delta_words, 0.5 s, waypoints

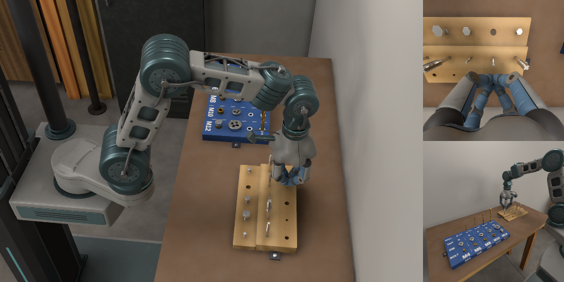R 173 919 777, 0 100 0, 78 0 63, 0, tips 0 -8 158, 8 0 158, 0 9 158, -9 0 158. Base. Camera 980, -1 71 70, 100 2 0

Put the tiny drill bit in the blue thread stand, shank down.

R right 2 up 33 away 6t500509495i487500492m500484492r513500493
